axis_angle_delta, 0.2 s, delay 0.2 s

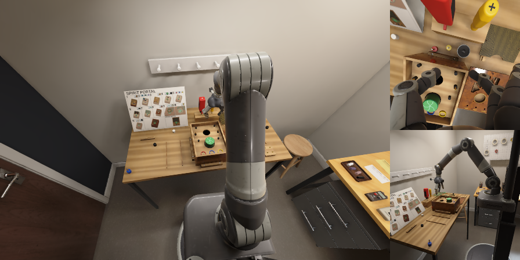R 663 -35 183, 12 5 -99, 23 -97 -2, 66, tips 0 -46 176, 30 125 157, 0 44 178, -30 125 157. Base. Head -5 50. Camera 16 149 823, 63 -6 -77, -9 -100 0

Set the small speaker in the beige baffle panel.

position: 4.2 -1.9 -6.5; rotation: -0.20 -0.30 0.93 8.4; gripper: 6.7; thumb: 0.0 0.0 0.0; index: 0.0 0.0 -0.1; middle: 0.0 0.0 0.0; ring: 0.0 0.0 -0.1
base: 0.0 0.0 0.0
head: -0.1 0.0
